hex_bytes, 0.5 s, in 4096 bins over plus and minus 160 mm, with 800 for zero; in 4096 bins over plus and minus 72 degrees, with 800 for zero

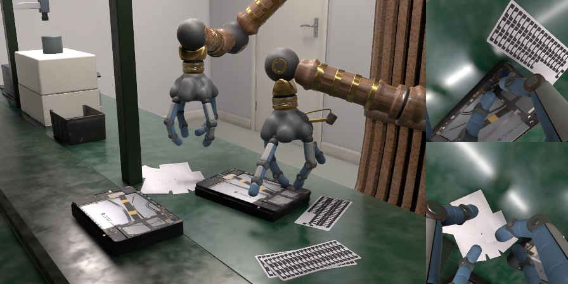R -55 372 1297, 0 100 0, 57 0 -82, 90, tips 0 -55 179, 10 0 163, 0 54 179, -54 0 179. L 184 431 1090, 9 99 -9, 73 -13 -67, 16, tips 0 19 179, 146 0 157, 0 -17 178, -146 0 157. Camera 478, 0 29 96, 100 1 0

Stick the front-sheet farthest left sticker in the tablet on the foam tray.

77E81A7A77F67DA82B89E80080080073C80077680080080080080080080081C710800800800B7680088E80080080080080072E7F7800800800
